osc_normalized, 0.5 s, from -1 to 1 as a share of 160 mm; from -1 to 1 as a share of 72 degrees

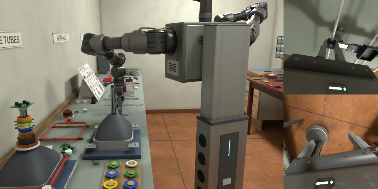R 398 -357 313, 0 -1 -100, 11 -99 1, 110. L 477 324 89, 0 0 -100, 94 -34 0, 25. Base. Camera -1028 754 516, 91 -35 -23, -36 -93 -2

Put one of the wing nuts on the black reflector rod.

[0.000, 0.000, 0.000, 0.000, 0.000, 0.000, -1.00, 0.000, 0.000, 0.048, 0.000, 0.000, 0.000, 0.28, 0.000, 0.000, 0.000]
